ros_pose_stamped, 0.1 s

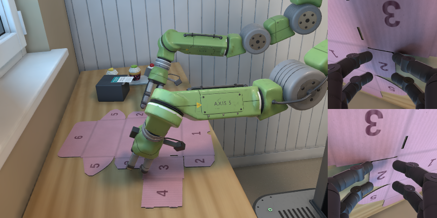R 659 -176 830, 43 36 -83, -3 92 38, 28, tips 18 -21 146, 18 23 147, -18 23 147, -18 -23 147. L 707 139 830, 30 -47 -83, 31 87 -38, 28, tips 18 21 146, 18 -23 147, -18 -23 147, -18 22 147. Base. Camera 684 813 1326, -8 -88 -46, -99 12 -6
right_pose: {position: {x: 0.6591, y: -0.1758, z: 0.8297}, orientation: {x: 0.027, y: 0.956, z: 0.192, w: 0.221}}
right_gripper: {position: 0.0281}
right_thumb: {thumb_x: 0.0179, thumb_y: -0.0210, thumb_z: 0.1460}
right_index: {index_x: 0.0184, index_y: 0.0231, index_z: 0.1467}
right_middle: {middle_x: -0.0184, middle_y: 0.0231, middle_z: 0.1467}
right_ring: {ring_x: -0.0184, ring_y: -0.0228, ring_z: 0.1466}
left_pose: {position: {x: 0.7071, y: 0.1391, z: 0.8298}, orientation: {x: 0.118, y: 0.948, z: -0.226, w: 0.188}}
left_gripper: {position: 0.0280}
left_thumb: {thumb_x: 0.0180, thumb_y: 0.0214, thumb_z: 0.1458}
left_index: {index_x: 0.0184, index_y: -0.0225, index_z: 0.1466}
left_middle: {middle_x: -0.0184, middle_y: -0.0226, middle_z: 0.1466}
left_ring: {ring_x: -0.0184, ring_y: 0.0225, ring_z: 0.1466}
base: {forward: 0.0000, left: 0.0000, turn_left: 0.000}

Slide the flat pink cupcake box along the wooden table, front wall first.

right_pose: {position: {x: 0.6407, y: -0.1727, z: 0.8270}, orientation: {x: 0.014, y: 0.957, z: 0.198, w: 0.214}}
right_gripper: {position: 0.0302}
right_thumb: {thumb_x: 0.0184, thumb_y: -0.0230, thumb_z: 0.1471}
right_index: {index_x: 0.0184, index_y: 0.0226, index_z: 0.1470}
right_middle: {middle_x: -0.0184, middle_y: 0.0226, middle_z: 0.1470}
right_ring: {ring_x: -0.0184, ring_y: -0.0226, ring_z: 0.1470}
left_pose: {position: {x: 0.6797, y: 0.1409, z: 0.8269}, orientation: {x: 0.105, y: 0.950, z: -0.224, w: 0.189}}
left_gripper: {position: 0.0297}
left_thumb: {thumb_x: 0.0184, thumb_y: 0.0231, thumb_z: 0.1467}
left_index: {index_x: 0.0184, index_y: -0.0228, index_z: 0.1467}
left_middle: {middle_x: -0.0184, middle_y: -0.0229, middle_z: 0.1467}
left_ring: {ring_x: -0.0184, ring_y: 0.0228, ring_z: 0.1467}
base: {forward: 0.0000, left: 0.0001, turn_left: 0.000}
